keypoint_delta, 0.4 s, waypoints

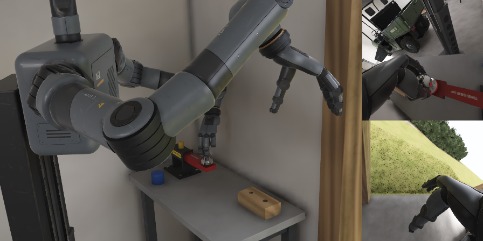R 233 301 895, 0 100 0, 100 0 -9, 96, tips 17 -13 122, 29 106 123, 6 107 125, -18 107 121. L 50 696 1611, 0 100 1, 26 -1 97, 41, tips 17 -17 124, 26 -74 125, 6 -73 125, -14 -43 56. Base. Camera 1713, -2 33 94, 100 7 0

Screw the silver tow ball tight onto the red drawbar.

R499500500 L501500499450499499548499501t500503500i500496500m500497500r500500500 B500500500
